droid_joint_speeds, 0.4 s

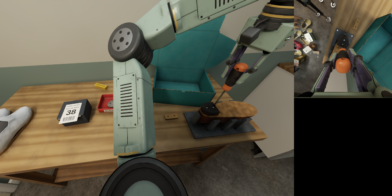R joints -9 120 60 93 57 113 147, 507 -310 305, 3 -2 -100, 92 40 2, 31. Torso joints 619. Base. Head -4 46. Camera 236 -6 500, 69 -5 -72, -7 -100 0

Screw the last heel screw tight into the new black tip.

[-0.10, 0.15, 0.09, 0.01, -0.14, -0.13, -1.87, 0.82, -0.002, 0.000, 0.000, 0.000, 0.00, 0.00]
